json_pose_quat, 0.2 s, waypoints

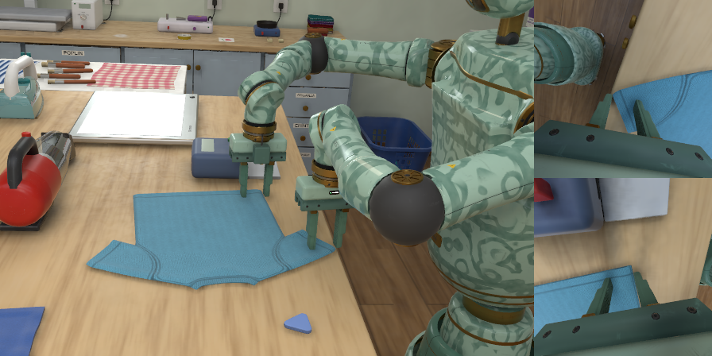R 506 -141 894, 1 0 -100, -99 -12 -1, 38. L 398 78 897, -1 0 -100, 99 12 -1, 38. Base. Camera 634 1032 1433, -12 -91 -40, -99 10 6
{"right": {"position": [0.506, -0.141, 0.894], "rotation": [0.004, -0.748, 0.664, -0.001], "gripper": 0.038}, "left": {"position": [0.398, 0.078, 0.897], "rotation": [0.006, -0.662, -0.749, 0.004], "gripper": 0.038}, "base": [0.000, 0.000, 0.000]}

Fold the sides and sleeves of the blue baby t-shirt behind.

{"right": {"position": [0.505, -0.141, 0.892], "rotation": [0.002, -0.748, 0.664, 0.000]}, "left": {"position": [0.398, 0.078, 0.893]}}
